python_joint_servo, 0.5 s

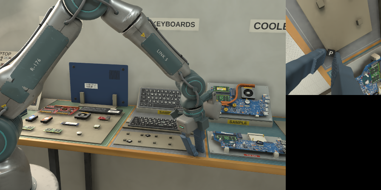R joints 36 30 103 10 32 61, 533 -338 12, 26 -8 -96, 93 -26 27, 18. Torso joints 27. Base. Camera -217 -658 427, 77 58 -27, 60 -80 2
arm.servo_j([0.630, 0.532, 1.799, 0.180, 0.555, 1.069])
arm.gripper.move(0.018)
torso.move(0.027)
base.move(0.000, 0.000, 0.000)

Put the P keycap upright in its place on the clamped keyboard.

arm.servo_j([0.630, 0.533, 1.800, 0.181, 0.553, 1.068])
arm.gripper.move(0.012)
